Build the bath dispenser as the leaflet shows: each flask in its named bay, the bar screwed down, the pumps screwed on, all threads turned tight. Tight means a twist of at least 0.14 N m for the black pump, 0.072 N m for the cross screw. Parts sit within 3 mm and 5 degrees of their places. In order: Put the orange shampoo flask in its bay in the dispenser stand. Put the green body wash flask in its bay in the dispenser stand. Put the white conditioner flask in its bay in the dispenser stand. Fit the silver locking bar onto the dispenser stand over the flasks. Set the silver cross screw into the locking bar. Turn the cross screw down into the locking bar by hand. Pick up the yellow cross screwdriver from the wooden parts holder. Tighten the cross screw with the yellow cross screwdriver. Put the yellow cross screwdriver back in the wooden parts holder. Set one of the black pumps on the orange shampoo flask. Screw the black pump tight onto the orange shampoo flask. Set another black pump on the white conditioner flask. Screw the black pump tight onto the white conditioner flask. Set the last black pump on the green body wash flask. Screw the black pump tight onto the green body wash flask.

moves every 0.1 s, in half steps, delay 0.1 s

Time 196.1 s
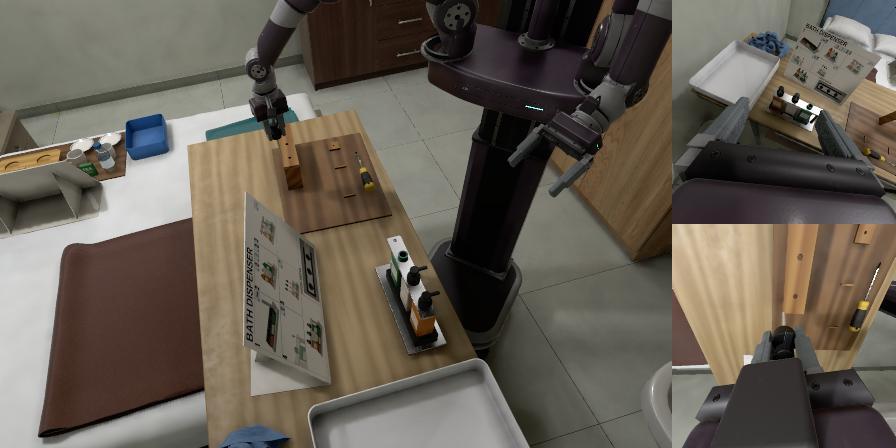C550 R444706507504600503574495567031e491600514 L586660411428554456448500585094e633561449

R529490409499400497500
R530488412499400497500
R532486413498400495500
R536488413499400493500
R537490411499398493500
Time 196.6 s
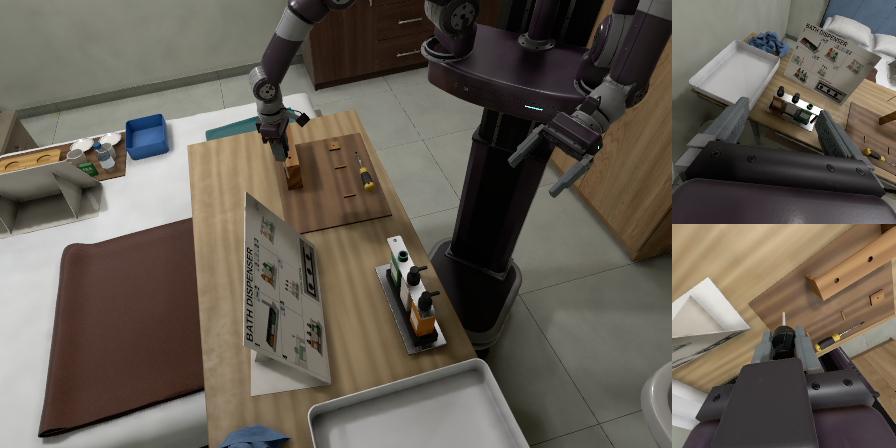C550 R452704483504600506490494599031e496597498 L586660411428554456448500585094e633561449

R539492412499400493500
R540496410500400496500
R541498408500400496500
R545496410501400494500
R551496412501398494500
